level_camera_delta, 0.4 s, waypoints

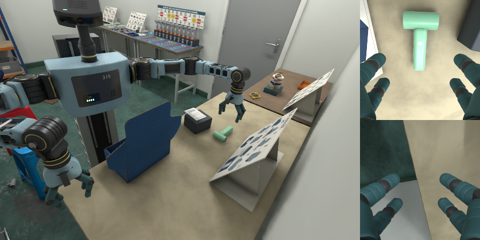R -276 514 312, 6 99 -8, 79 0 62, 49, tips 19 -33 131, 19 32 131, -19 33 131, -19 -32 131. L 304 523 810, 0 100 0, -74 0 67, 84, tips 19 50 131, 19 -51 131, -19 -50 131, -19 50 131. Base. Camera 1460, 4 58 81, 100 -7 0

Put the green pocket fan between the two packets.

R500500500500500500500t500500500i500500500m500500500r500500500 L499524499500501500492t500496500i500504500m500505500r500496500 B500500500
